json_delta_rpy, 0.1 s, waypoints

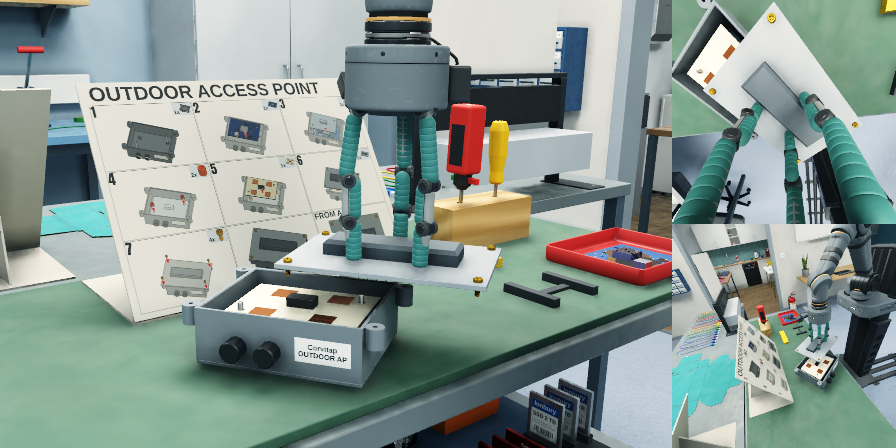R 443 232 124, 0 1 -100, 57 -82 -1, 62. Camera -75 696 314, 77 -59 -24, -60 -80 1

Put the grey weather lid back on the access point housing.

{"arm": {"position": {"x": 16.1, "y": 37.9, "z": 0.0}, "grip": 0.39}}
